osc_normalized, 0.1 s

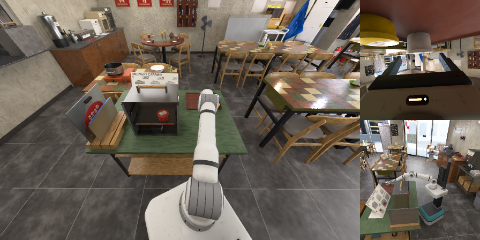R 739 -591 72, 37 -82 -43, 91 42 0, 100. Base. Head -25 45. Camera -3 116 713, 64 -30 -71, -42 -91 0

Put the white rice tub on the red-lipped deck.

[0.018, -0.038, -0.037, 0.000, 0.000, 0.000, -0.82, 0.000, 0.000, 0.000, 0.000, 0.000]
